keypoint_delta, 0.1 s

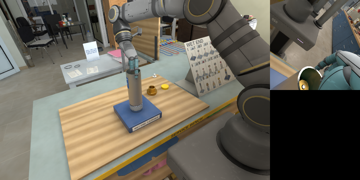R -24 252 506, 0 100 0, 27 0 -96, 46, tips 12 -1 104, 12 79 105, 6 36 62. Base. Camera 1273, -4 56 83, 100 7 0

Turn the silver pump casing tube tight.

R499500501503501493498501506t500505500i500495500m500500500 B500500500
